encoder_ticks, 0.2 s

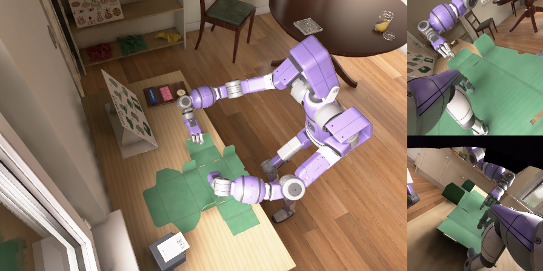R joints 74 37 -28 57 96 -92 -88, 546 -248 35, 0 23 -97, 0 97 23, 30, tips 17 15 107, 16 77 107, 6 44 74, -10 40 66. L joints 87 15 -52 56 84 -81 -73, 570 28 17, 0 0 -100, 18 98 0, 53, tips 15 0 125, 15 -92 125, 6 -43 75, -10 -40 66. Torso joints 389. Base. Camera 962 622 1377, -27 -53 -80, -90 42 3
2895,2472,1726,2699,3139,999,1041,30,17,15,107,16,77,107,6,44,74,-10,40,66,3033,2217,1454,2685,2999,1131,1216,53,15,0,125,15,-92,125,6,-43,75,-10,-40,66,389,0,0,2048

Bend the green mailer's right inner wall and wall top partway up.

2896,2472,1730,2747,3143,1000,1091,27,17,19,106,16,77,107,6,43,75,-10,40,66,3033,2212,1445,2679,2987,1136,1220,55,15,0,125,14,-97,124,6,-43,75,-10,-40,66,388,0,0,2048
